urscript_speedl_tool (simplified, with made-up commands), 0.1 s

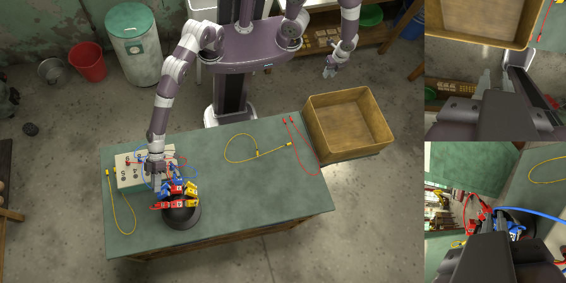R -226 1212 329, -2 55 -84, -60 66 45, 11. L 576 1195 896, -2 100 0, -98 -2 -19, 26. Base. Camera 1446, 1 91 41, 100 -1 0

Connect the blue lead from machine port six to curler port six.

right: speedl(in_tool([-0.011, 0.000, 0.003, 0.00, 0.00, 0.00]), a=5)
right: rq_move(254)
left: speedl(in_tool([0.000, 0.000, 0.000, 0.00, 0.00, 0.00]), a=5)
left: rq_move(184)
set_base([0.000, 0.000, 0.00])
